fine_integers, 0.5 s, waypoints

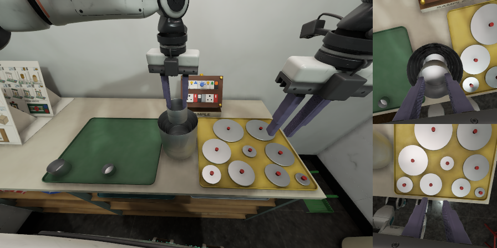R 380 -210 268, 0 0 -100, 0 -100 0, 32. L 490 74 245, 0 0 -100, 0 -100 0, 43. Base. Head 6 46. Camera 150 8 507, 69 7 -72, 10 -100 0
38030,-20979,26823,-31378,5,-19,3204,48962,7418,24456,-31404,-35,-16,4270,0,0,0,984,8035

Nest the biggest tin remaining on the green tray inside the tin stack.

38031,-20978,26824,-31378,7,-19,3204,48939,7463,16735,-31385,-20,0,4409,0,-5,-3,1001,8035
